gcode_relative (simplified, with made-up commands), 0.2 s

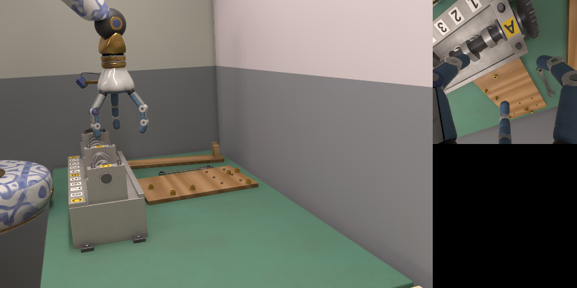R 400 92 159, -1 0 -100, 85 52 0, 106, tips 0 -64 147, 52 30 147, -51 29 147. Base. Camera 306 -1027 353, 29 93 -22, 95 -30 -4

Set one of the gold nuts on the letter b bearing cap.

G91 G1 X12.7 Y-14.5 Z-11.0 A0.2 B-0.1 C-14.1 S88.0
M100 (thumb) 0.0 5.8 0.0
M100 (index) -6.1 -4.0 0.0
M100 (middle) 6.3 -3.7 0.0
